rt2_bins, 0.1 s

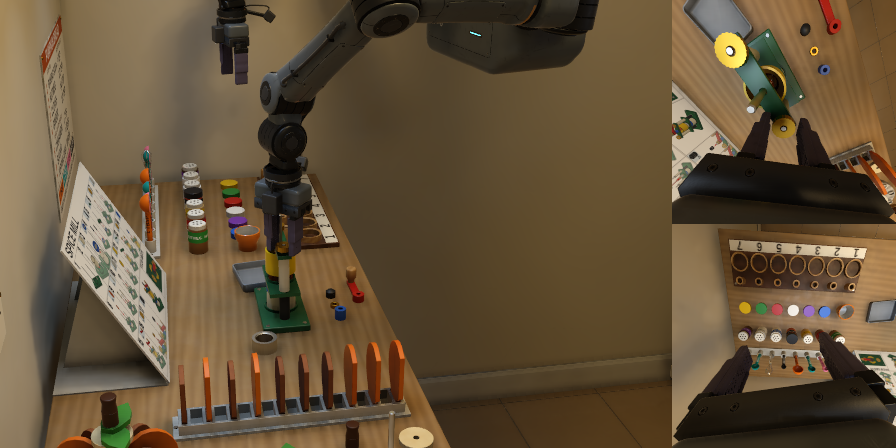R 361 -534 344, 0 0 -100, 0 100 0, 94. L 467 48 168, 0 0 -100, -58 82 0, 38. Base. Camera 1014 1463 868, -38 -83 -40, -91 41 1

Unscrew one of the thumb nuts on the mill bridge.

0 128 128 128 128 128 128 0 128 128 128 128 128 128 255 128 128 128
